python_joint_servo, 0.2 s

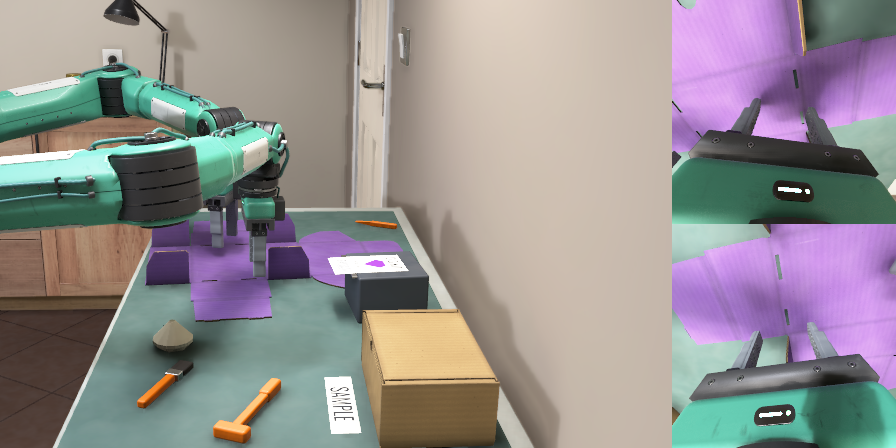R joints 98 26 -97 89 98 -87 69, 626 -91 48, -2 0 -100, 12 99 0, 67. L joints 99 28 -98 95 97 -85 36, 601 90 42, 0 0 -100, 50 87 1, 67. Torso joints 468. Base. Camera 359 -1394 518, 29 91 -29, 96 -29 2
right.servo_j([1.717, 0.458, -1.699, 1.555, 1.715, -1.511, 1.203])
right.gripper.move(0.067)
left.servo_j([1.724, 0.486, -1.712, 1.659, 1.690, -1.491, 0.636])
left.gripper.move(0.067)
torso.move(0.468)
base.move(0.000, 0.000, 0.000)

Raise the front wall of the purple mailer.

right.servo_j([1.693, 0.411, -1.702, 1.415, 1.697, -1.510, 1.112])
right.gripper.move(0.039)
left.servo_j([1.707, 0.487, -1.692, 1.658, 1.676, -1.503, 0.164])
left.gripper.move(0.076)
torso.move(0.469)
